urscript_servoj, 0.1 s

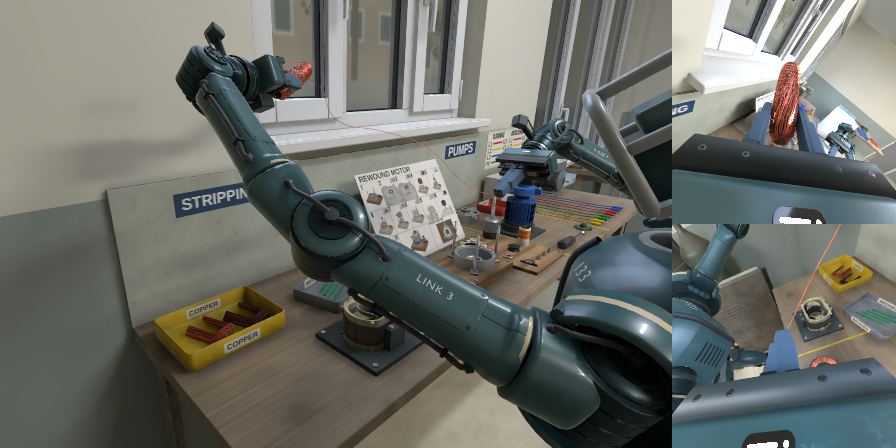R joints 108 77 -74 117 -33 67 -33, 350 -171 313, 9 88 -47, 99 -14 -6, 0. L joints 113 26 -63 31 139 -75 151, 627 166 515, 36 -93 -9, -86 -36 35, 34. Torso joints 260. Base. Camera -12 642 521, 69 -65 -32, -69 -73 0
servoj([1.8921, 1.3430, -1.3001, 2.0375, -0.5738, 1.1668, -0.5752]) # right
rq_move(255) # right
servoj([1.9808, 0.4601, -1.0930, 0.5410, 2.4181, -1.3083, 2.6428]) # left
rq_move(177) # left
set_torso([0.260])
set_base([0.000, 0.000, 0.0000])

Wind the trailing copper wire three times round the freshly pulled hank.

servoj([1.7882, 1.3114, -1.3734, 1.8797, -0.5488, 1.2766, -0.8609]) # right
servoj([2.0109, 0.4699, -1.0141, 0.5445, 2.4753, -1.3148, 2.5573]) # left
rq_move(255) # left
set_base([0.000, 0.000, -0.0001])
